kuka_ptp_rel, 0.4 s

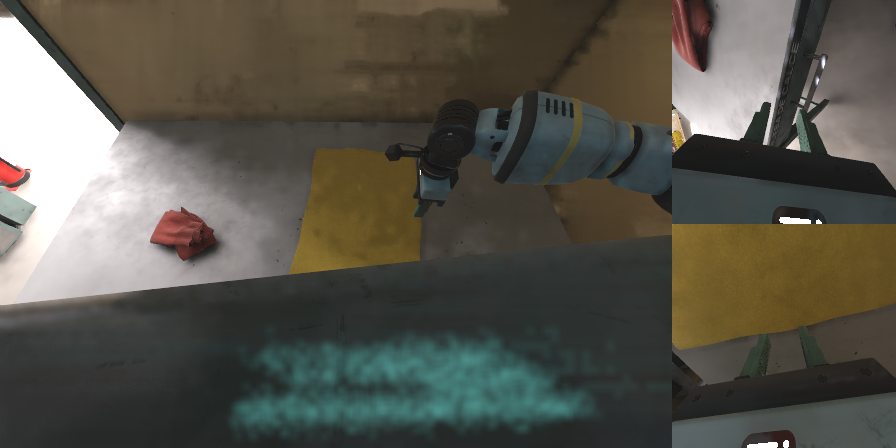R joints 91 49 -91 108 75 -82 -16, 442 -234 889, 1 -2 -100, 97 -23 1, 40. L joints 105 116 -145 135 8 -27 -34, 225 432 823, 56 -5 -83, -82 12 -56, 37. Torso joints 477. Base. Camera 130 -7 1381, 49 -6 -87, -11 -99 0

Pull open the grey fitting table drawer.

L: PTP_REL {A1 -9.97, A2 -5.41, A3 -1.00, A4 -3.06, A5 -38.33, A6 1.51, A7 37.77}
